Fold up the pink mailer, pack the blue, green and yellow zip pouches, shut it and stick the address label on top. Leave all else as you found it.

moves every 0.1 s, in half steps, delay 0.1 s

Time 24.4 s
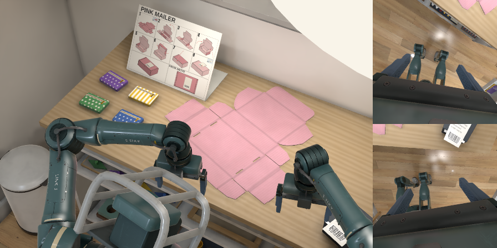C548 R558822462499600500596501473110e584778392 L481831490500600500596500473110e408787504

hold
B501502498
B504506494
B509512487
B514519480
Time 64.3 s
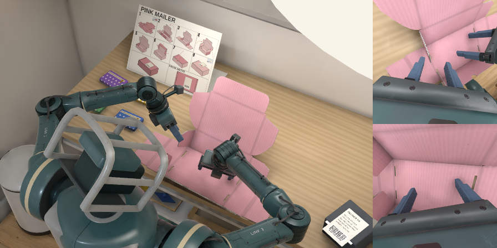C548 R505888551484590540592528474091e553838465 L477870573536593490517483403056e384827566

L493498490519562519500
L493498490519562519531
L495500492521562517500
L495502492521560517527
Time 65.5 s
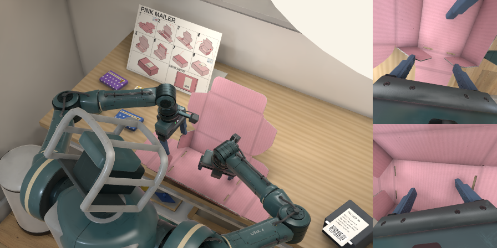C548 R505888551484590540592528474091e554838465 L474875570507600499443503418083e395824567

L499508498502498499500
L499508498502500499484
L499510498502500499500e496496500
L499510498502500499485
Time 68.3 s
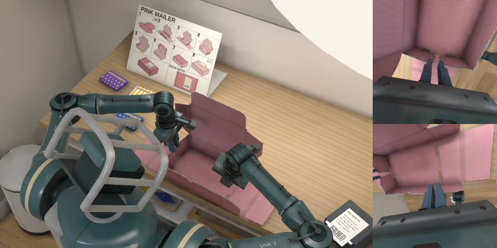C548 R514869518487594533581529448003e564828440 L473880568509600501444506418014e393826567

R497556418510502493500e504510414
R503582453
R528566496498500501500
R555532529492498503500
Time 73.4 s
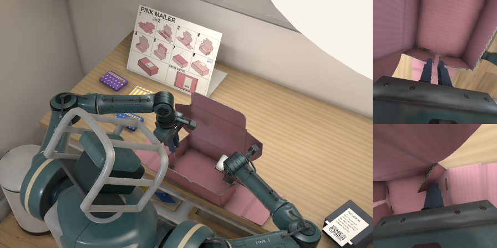C548 R518888550499587549582528451000e556839459 L473880568509600501443506418014e393826567

R511484469504498507500
R522462431509496513500
R532432432509494521500
R533412459507494526500e530460418
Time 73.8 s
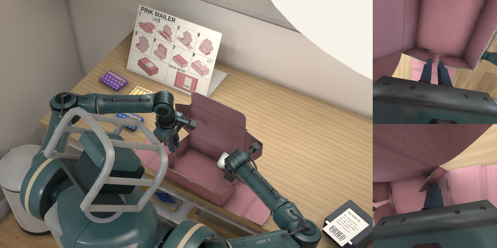C548 R522880541492585552581537454000e562837446 L473880568509600502444506418014e393826567

R525430486506496520500
R509470496
hold
R501502502
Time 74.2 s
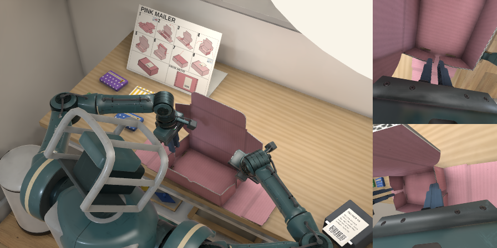C548 R525871539483582555578545457000e564833440 L473880568509600501444506418014e393826567

hold
hold
R518498462482500495512
R538496423465500490527
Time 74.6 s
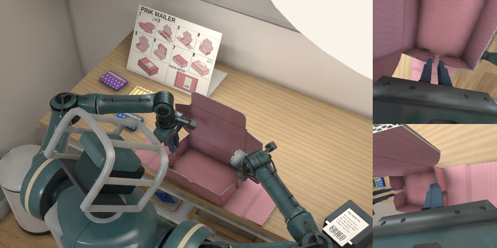C548 R525871539483583554578544456000e564832440 L473880568509600501444506418014e393826567

R558498403452500486500
R568504403449500483530
R577508405447500484500
R580512410450502485516e502478489
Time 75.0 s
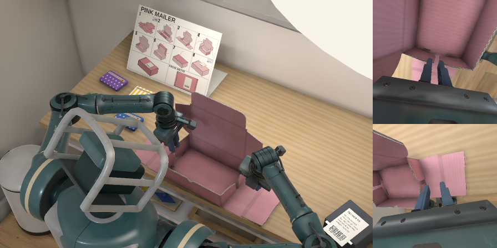C548 R537871519493597525582520446033e565826435 L473880568509600501444506418014e393826567

R583532429459502488500e503486486
R580556451474500493500e501504483
R564580473488500496500e499522484
R538590489
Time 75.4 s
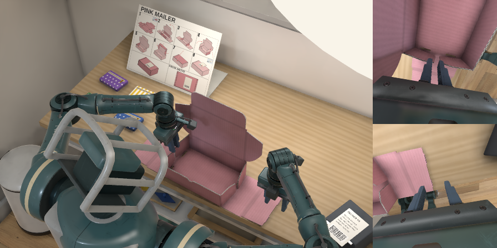C548 R553879506500600501582501443045e565826432 L473880568509600501444506418014e393826567

R514576500499500498500
R499548506
R491522508
R489508509
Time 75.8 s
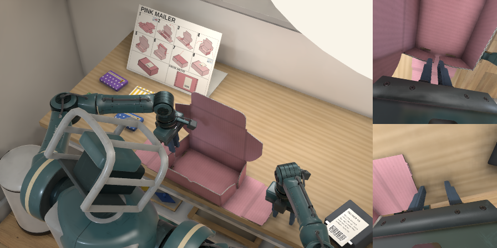C548 R556893506500600500582500443045e565830432 L473880568509600501444506418014e393826567

R488502510
R486498511
R488480508
R491460508
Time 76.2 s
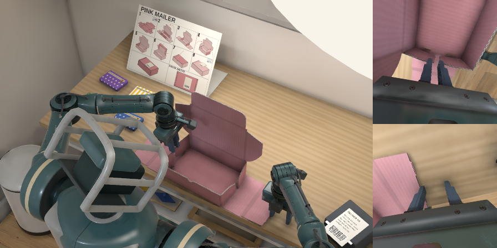C548 R554893508501600500582499442044e565830434 L473880568509600501444506418014e393826567

R486446511
R484446515
R477454520
R469462525
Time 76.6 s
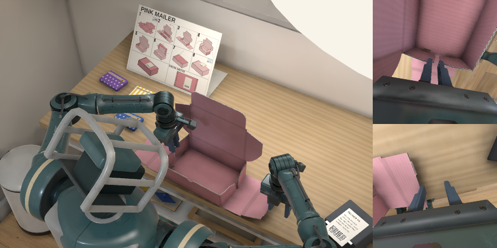C548 R552883509501600500582499443044e565827436 L473880568509600502444506418014e393826567

R460474531
R455488534504500507511e496492531
R454506532522500534500e500512486
R455518529540498562509e504530436
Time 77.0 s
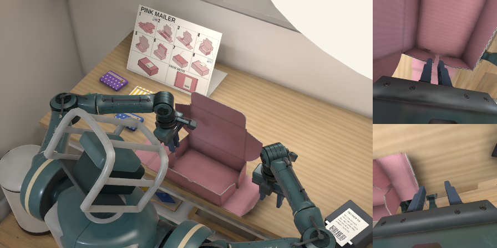C548 R542878516492600505582509443055e565827440 L473880568509600501444506418014e393826567

R460522523553498578500
R462516522555500581500
R463510524554500579500
R463504527551500574500
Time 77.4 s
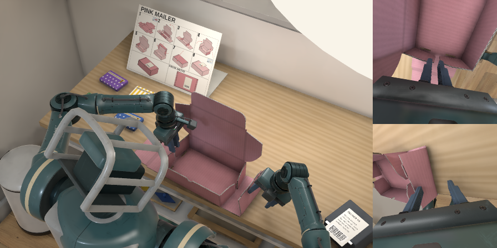C548 R536881520448578535564563456058e564837424 L473880568509600501444507418014e393826567

R455492534539502556500
R447482539525502534494
R445474540500500500500
R451478534479498471494
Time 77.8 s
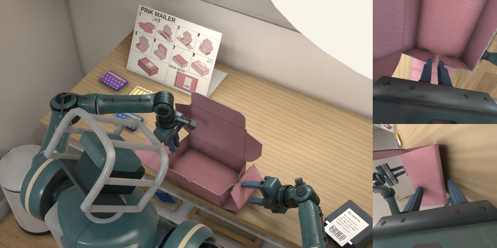C548 R527879526427546551538589474053e562844425 L473880568509600502444507418015e393826567

R454486535465498449500e515442578
R459498532459500441500e508440597
R478500521472502456500
hold
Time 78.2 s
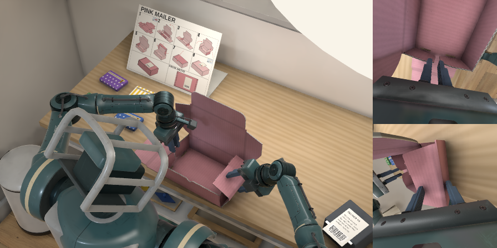C548 R517876533449579535565561455051e563834441 L473880568509600501444507418014e393826567

hold
L499514498
hold
R498506504495500492500
